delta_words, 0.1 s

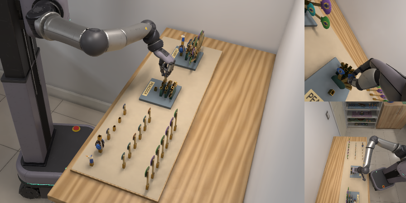R 105 904 1178, -6 99 -16, 92 -1 -40, 0, tips 13 32 104, 14 48 105, 6 38 53, -9 34 50. Base. Camera 1015, 4 67 74, 100 -6 0

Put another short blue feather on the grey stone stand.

R down 4t501511496i502488496m500500500r500501500 B500500500
